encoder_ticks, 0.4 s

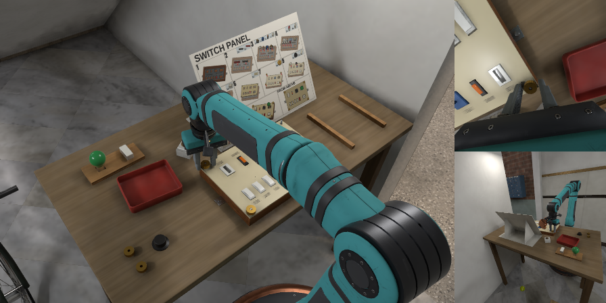R joints 21 -13 120 0 74 9, 479 -157 894, 0 0 -100, 50 87 0, 34. Base. Camera -13 387 1710, 42 -55 -72, -78 -62 2
2281,1895,3410,2047,2887,2153,34,0,0,2048

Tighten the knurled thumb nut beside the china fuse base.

2281,1894,3410,2047,2886,2405,13,0,0,2048
